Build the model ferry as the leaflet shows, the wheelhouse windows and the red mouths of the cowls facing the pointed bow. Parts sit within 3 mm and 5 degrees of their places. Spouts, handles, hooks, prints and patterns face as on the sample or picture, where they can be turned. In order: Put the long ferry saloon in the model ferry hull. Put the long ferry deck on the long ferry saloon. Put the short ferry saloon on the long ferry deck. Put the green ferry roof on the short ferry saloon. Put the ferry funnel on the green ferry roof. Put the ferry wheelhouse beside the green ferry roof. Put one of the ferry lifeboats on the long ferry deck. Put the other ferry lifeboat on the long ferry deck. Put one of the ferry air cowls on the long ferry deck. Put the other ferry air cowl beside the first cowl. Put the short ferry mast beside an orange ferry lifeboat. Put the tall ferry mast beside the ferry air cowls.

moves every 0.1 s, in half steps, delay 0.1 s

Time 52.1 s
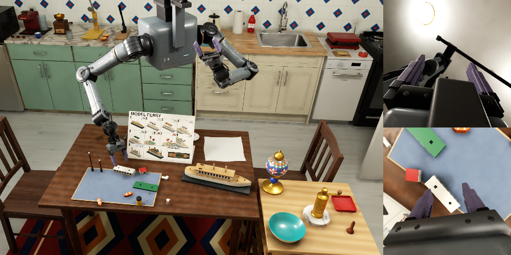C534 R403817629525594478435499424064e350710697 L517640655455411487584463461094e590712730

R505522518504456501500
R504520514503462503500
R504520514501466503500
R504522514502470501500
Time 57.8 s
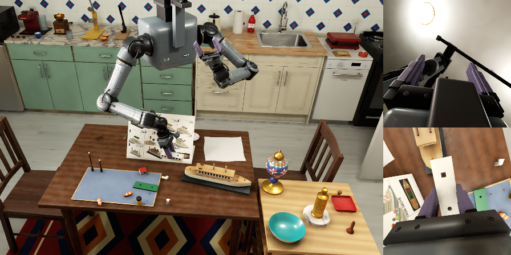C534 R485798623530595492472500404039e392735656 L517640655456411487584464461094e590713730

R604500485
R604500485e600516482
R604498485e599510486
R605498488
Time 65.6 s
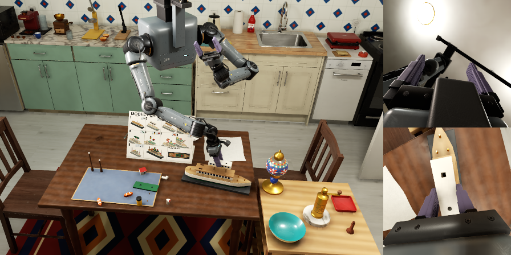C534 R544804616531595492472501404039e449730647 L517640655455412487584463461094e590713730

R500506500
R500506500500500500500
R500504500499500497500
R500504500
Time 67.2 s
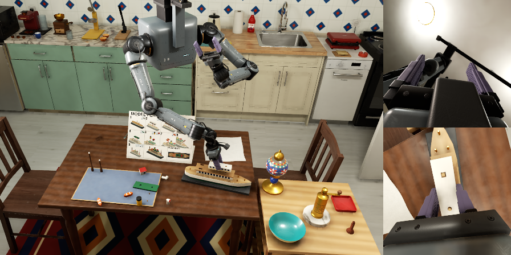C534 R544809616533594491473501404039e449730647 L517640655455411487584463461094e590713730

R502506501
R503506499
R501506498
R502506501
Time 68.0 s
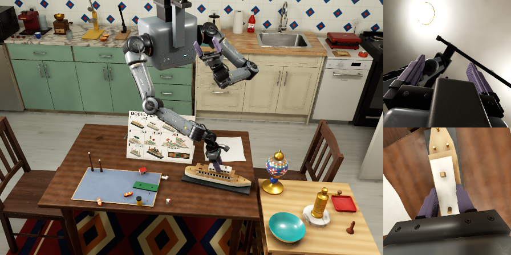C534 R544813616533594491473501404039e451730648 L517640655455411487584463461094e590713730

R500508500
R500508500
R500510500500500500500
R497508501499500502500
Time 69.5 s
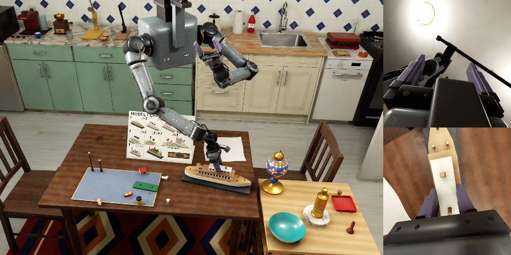C534 R545813616531595491473500404039e452729648 L517640655455411487584463461094e590713730

hold
hold
hold
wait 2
R500482500
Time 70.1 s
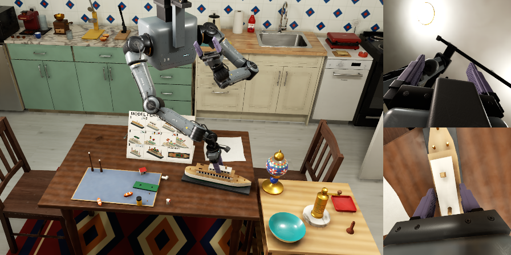C534 R545813616531595491473500404052e452729648 L517640655455411487584463461094e590713730

R498462499500502500500
R486450498500514500500
R470450494501526498522
R454466491499538497500
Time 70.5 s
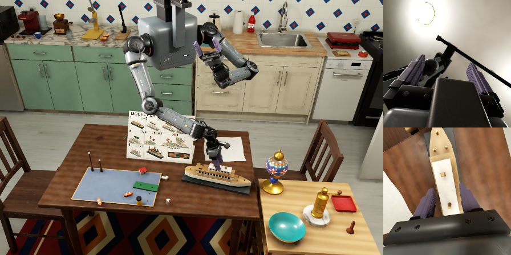C534 R543805615531595489465500406052e446731647 L517640655455412487584463461094e590712730

R444484490499546497500
R442498491499548497500e447532527
R440506489498550499500e451528528
R440510489498550499500e454522525
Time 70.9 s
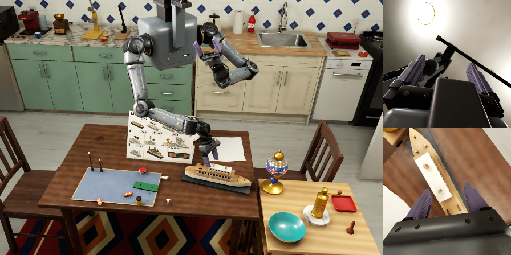C534 R530801613527594478436500423074e434738652 L517640655455412487584463461094e590713730

R440512489499550497500
R440514489499550497500
R440516489498550499500
R440516489498548499500
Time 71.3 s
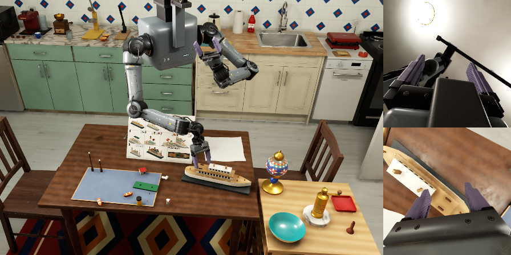C534 R517804610517593468411501454074e424741656 L517640655455412487584463461094e590712730

R442516491496548499500
R439516493496550501500
R439516493497550501500
R439516493497550501500
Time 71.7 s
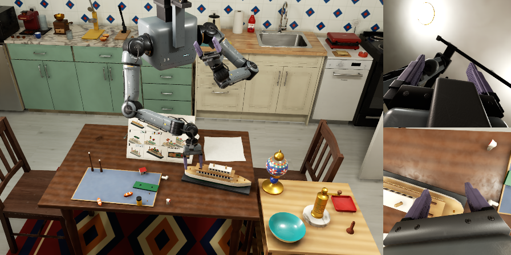C534 R504808609504592462400500490074e418742659 L517640655455412487584463461094e590712730

R440514491497548501500
R439516493497548501500
R439516493497550501500
R439516495497550501500
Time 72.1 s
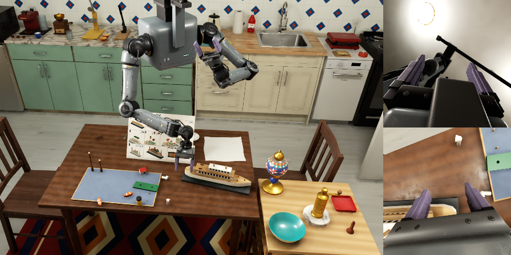C534 R490811607489592462404500528074e414743661 L517640655455412487584463461094e590712730

R439514495497550501500
R439514495497548501500
R441516495497548501500
R441516495497550503500
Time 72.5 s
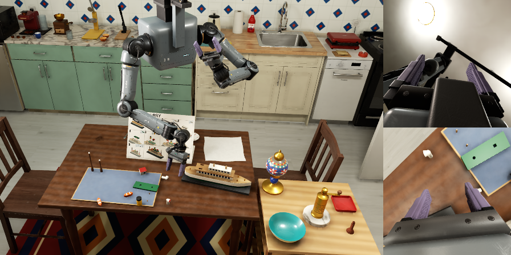C534 R476815606475591467421500562074e411744664 L517640655455412487584463461094e590713730

R440516497499550504500
R440514497499548502500
R442514498499548502500
R442516498499550504500
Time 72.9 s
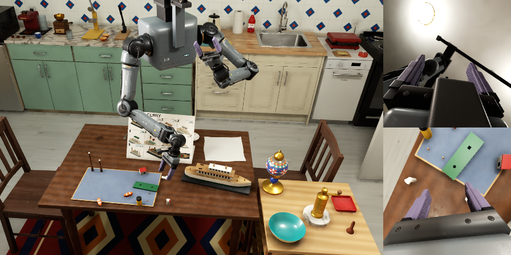C534 R463818605463590478450500587074e411745666 L517640655455412487584463461094e590713730

R444518498499550504500
R446518499499548502500
R448518498499544502500
R454518498499540504500
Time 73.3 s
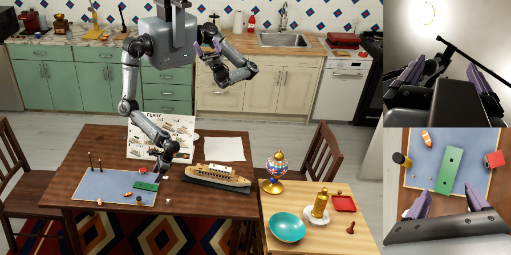C534 R451822604456590494486500599074e413746668 L517640655455412487584463461094e590713730

R460518500499538502500
R466518500499532502500
R471520499499526502500
R475522498499520502500
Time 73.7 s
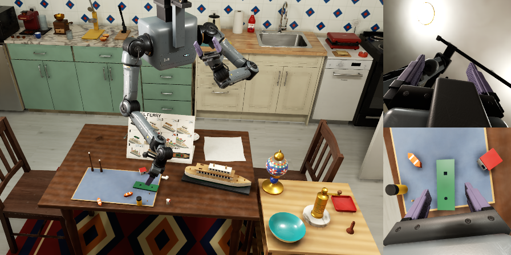C534 R442826604454589506513500599074e415746668 L517640655455411487584463461094e590713730

R477524499502516501500
R482520498500508500500
R490514499
R496508501500500500500
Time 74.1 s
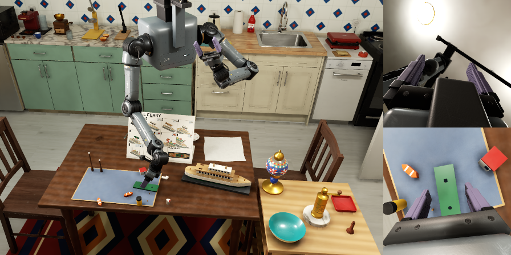C534 R437831604454588510522500598074e417746667 L517640655455411487584463461094e590713730

hold
R501500498
hold
hold
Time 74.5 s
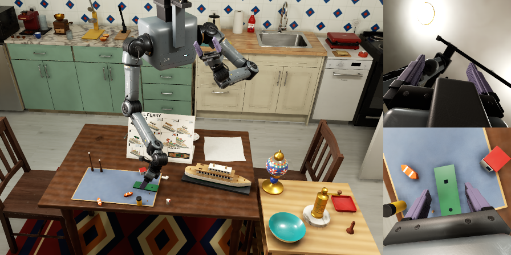C534 R437832604455588510522500597074e417746667 L517640655455411487584463461094e590713730

R503510499
R505520497
R505520497
R503518499
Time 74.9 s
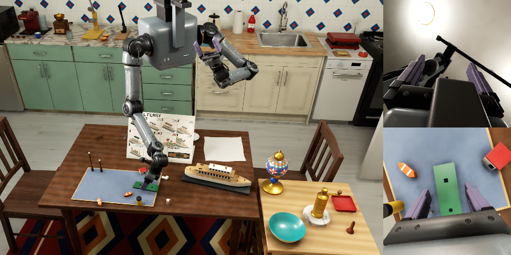C534 R438835603455588510522500597074e420745666 L517640655455411487584463461094e590713730

R500516500499502502500
R500510500
R500504500500500500500
hold
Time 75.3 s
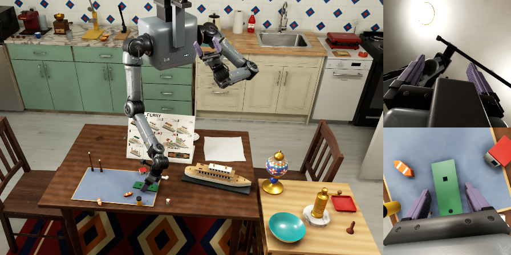C534 R438837603454588511523500597074e421745665 L517640655455411487584463461094e590713730

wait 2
R500500500500500500460
R500500500500500500460
R500500500500500500460
hold
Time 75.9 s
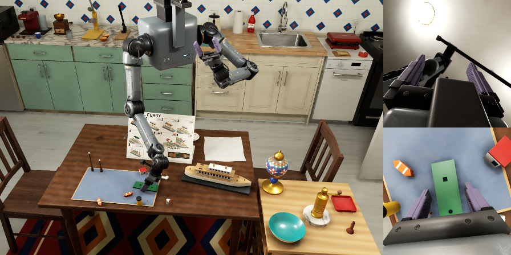C534 R438837603454588511523500597058e421745665 L517640655455411487584463461094e590713730

R500500500500500500460
R500500500500500500490
R500500500500500500490
R500500500500500500490
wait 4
R500482500
R503462499500498500500
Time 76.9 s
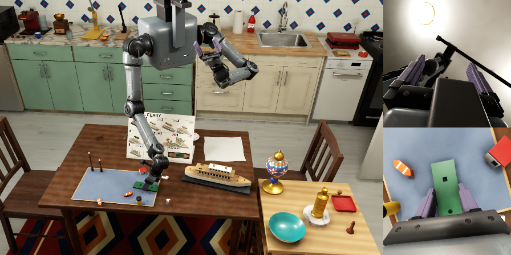C534 R438836603454588511523500597048e420745665 L517640655455412487584463461094e590713730

R509450499500486500500
R520446498500472500500
R530452499500460500500
R538460500500452500500
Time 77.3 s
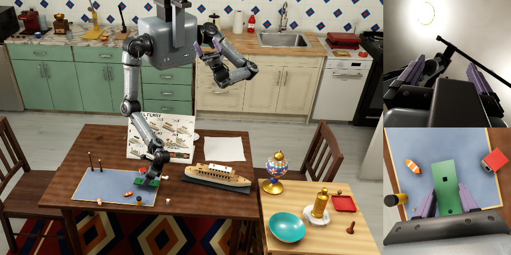C534 R441826603453588503508501600048e413746668 L517640655455412487584463461094e590712730

R542468499502450501500
R546474500502452501500
R551476500500452500500
R552480500500450500500
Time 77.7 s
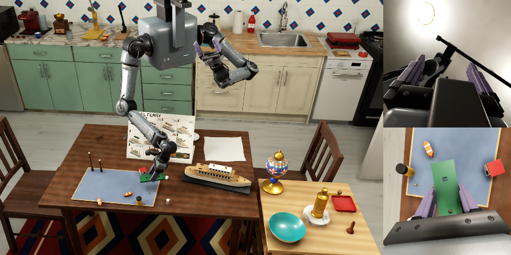C534 R452818603456588484466500594048e409744666 L517640655455412487584463461094e590713730

R554482501500450500500
R555484499500452500500
R555486499500452500500
R556486502500450500500
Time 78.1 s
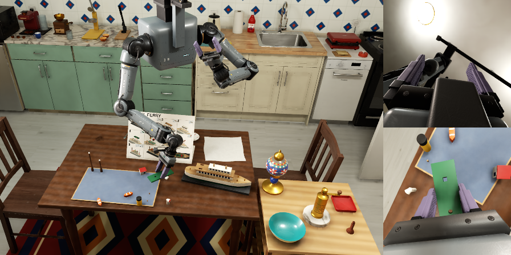C534 R465815603464588468433500574048e407743662 L517640655455411487584463461094e590713730

R556486502500450500500
R558488504501452498500
R558486502501452498500e500494487
R558486504500450500500
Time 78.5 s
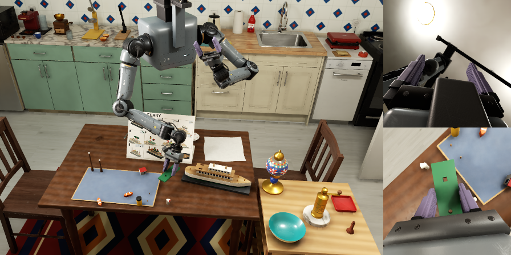C534 R476812604477588458412500548048e407741658 L517640655455411487584463461094e590713730

R559486505500450500500
R558486502500452500500
R558486504500452500500
R559486507500452500500
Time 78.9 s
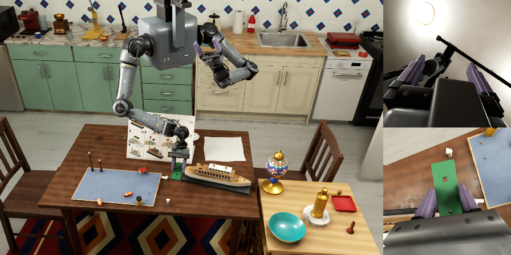C534 R489809605494588453401499512048e408738654 L517640655455411487584463461094e590713730

R559486507501450498500
R559486507501450498500
R558486509500452500500
R558486509500452500500e517494487
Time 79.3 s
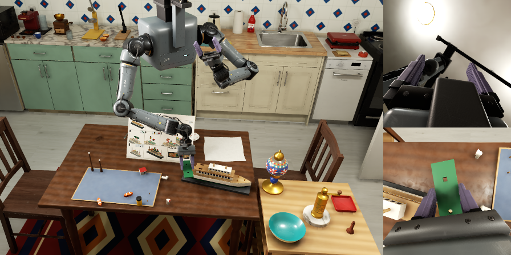C534 R502806607512588454403500474048e411736649 L517640655455411487584463461094e590713730

R558488509502450501500
R558486509500450500500
R558486509500450500500
R556486510501452498500
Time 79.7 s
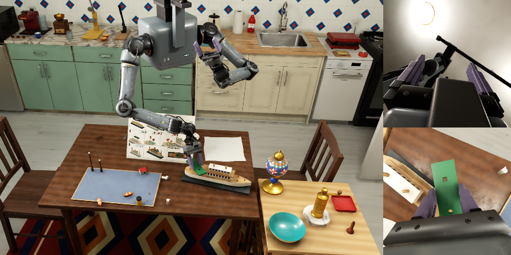C534 R516803609530588463423499436048e416734645 L517640655455411487584463461094e590713730

R553488511501454498500
R551490510500454500500
R549490510500458500500
R544490508502464501500
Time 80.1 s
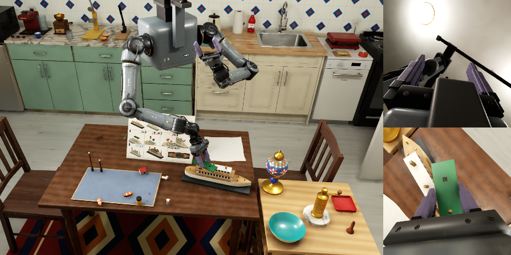C534 R528800611541588475449499414048e422730640 L517640655455411487584463461094e590713730

R537494508502468501500
R534496507500472500500
R534498507500480500500e532496498
R534500505500486500500
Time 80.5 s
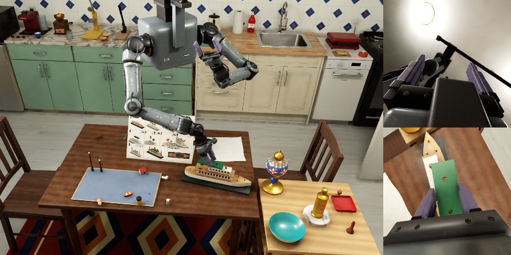C534 R536799613545588485468500405048e430728638 L517640655456411487584464461094e590713730

R526504504500492500500
R515508501
hold
R502502501
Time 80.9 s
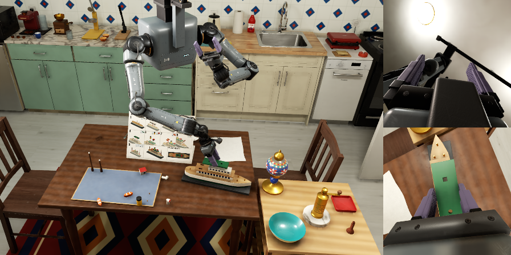C534 R540800613545588486472500404048e434728638 L517640655455411487584463461094e590713730

hold
hold
hold
R511502504500498500500
R521504507
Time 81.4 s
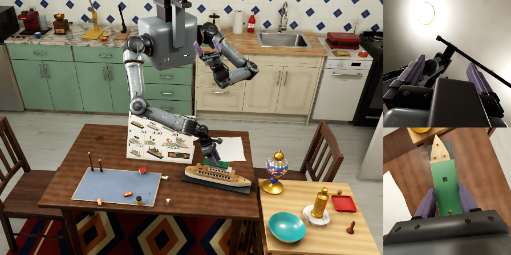C534 R541801614545588487472500404048e435727639 L517640655455411487584463461094e590713730

R527504507
R523504507
R515506505
R510506503
